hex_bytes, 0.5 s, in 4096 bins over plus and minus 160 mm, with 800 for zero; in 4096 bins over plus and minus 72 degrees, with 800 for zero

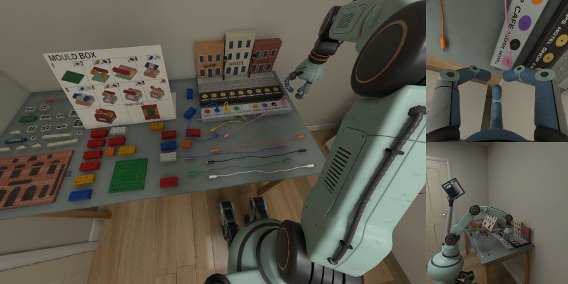R 361 436 495, 0 100 0, 4 0 100, 23, tips 0 -20 131, 17 10 131, -17 9 131. Base. Camera 552, 0 87 50, 100 0 0

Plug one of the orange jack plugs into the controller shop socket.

6912A691180780171FE508007AE84286283D86179284A861800800800
